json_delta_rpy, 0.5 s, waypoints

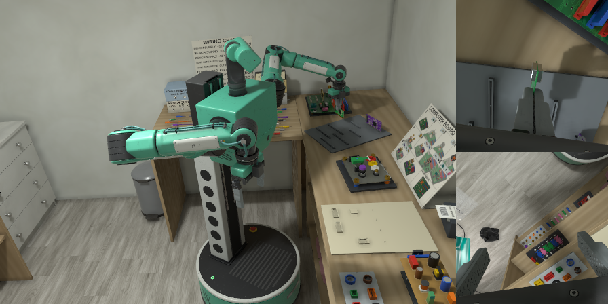R 382 -453 359, 0 0 -100, 0 100 0, 110. L 218 735 94, 0 0 -100, 63 78 0, 0. Base. Camera 932 -1243 1085, -53 68 -51, 82 56 -11

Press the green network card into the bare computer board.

{"right": {"position": {"x": 0.0, "y": -0.1, "z": 0.0}, "rotation": {"roll": 0.1, "pitch": 0.0, "yaw": 0.0}}, "left": {"position": {"x": -146.5, "y": 74.1, "z": 13.5}, "rotation": {"roll": -0.1, "pitch": -0.1, "yaw": -11.8}}}
